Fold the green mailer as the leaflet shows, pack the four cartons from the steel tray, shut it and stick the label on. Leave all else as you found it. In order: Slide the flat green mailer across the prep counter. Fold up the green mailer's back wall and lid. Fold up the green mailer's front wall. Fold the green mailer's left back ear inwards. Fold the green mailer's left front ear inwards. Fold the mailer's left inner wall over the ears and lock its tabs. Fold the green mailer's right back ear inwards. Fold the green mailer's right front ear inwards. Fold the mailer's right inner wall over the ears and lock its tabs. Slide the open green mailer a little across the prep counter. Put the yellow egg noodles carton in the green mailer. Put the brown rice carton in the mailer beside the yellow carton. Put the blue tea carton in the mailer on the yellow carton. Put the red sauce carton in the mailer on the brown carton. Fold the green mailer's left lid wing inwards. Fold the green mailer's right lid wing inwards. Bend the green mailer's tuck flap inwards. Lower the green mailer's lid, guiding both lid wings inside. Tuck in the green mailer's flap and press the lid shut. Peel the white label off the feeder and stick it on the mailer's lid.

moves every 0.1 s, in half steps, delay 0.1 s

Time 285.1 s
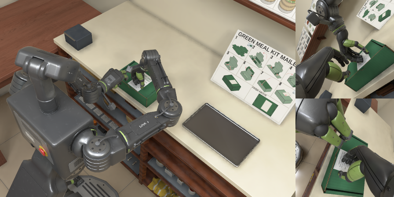C549 R502785517514597481445524580030t515524625i521568625m504570625r488570622l473572609e531737436 L482774514524574563438562452018t515469625i524436625m506436625r490460566l479461560e409773529

R489504485i500503501m500500501
Ri500503501
hold
Ri500503501
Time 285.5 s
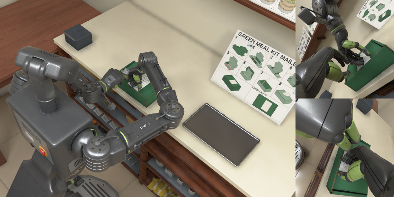C549 R500785515514597481445523580030t515524625i521569625m504569626r488570622l473572609e532737435 L482774514524574563438562452018t515469625i524436625m506436625r490460566l479461560e409773529

R497504499501498502500t500498500i500505501m500502500r500502500l500502500
R493504503509498507500i500506501m500503500
R489502505515500511500
R490500507516500513500i500507501m500503500
R490500508516500513500i500506500
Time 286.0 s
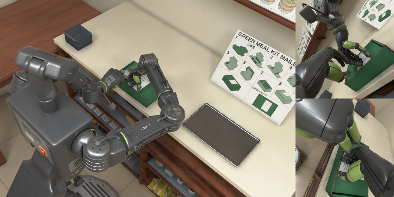C549 R498785516509599487443516581033t515522625i521570626m504571625r488572622l473574609e533739433 L482774514524574563438562452018t515469625i524436625m506436625r490460566l479461560e409773529

R489500509518500512500m500499500
R490502507515500509500i500501500m500499500
R494508502509500505500i500498500 L498498496
R498510501i500496500
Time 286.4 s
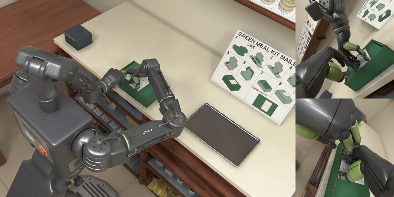C549 R496786519501600499443502582037t515522625i521576626m504572625r488572622l473574609e535744430 L482775514524574563438562452018t515469625i524436625m506436625r490460566l479461560e409773529

Ri500496500
R501508497
Ri500496499
Ri500496499
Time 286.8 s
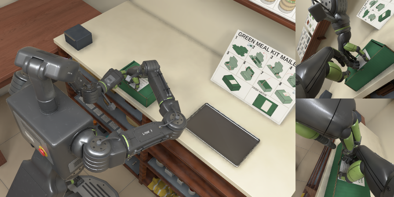C549 R496786519500600501443499582036t515521625i521573626m504571625r488572622l473574609e535745429 L482774514524574563438562452018t515469625i524436625m506436625r490460566l479461560e409773529

R507508501t500502499i500496499
R514506512i500499500
R521506519i500501501
R525506522t498501500
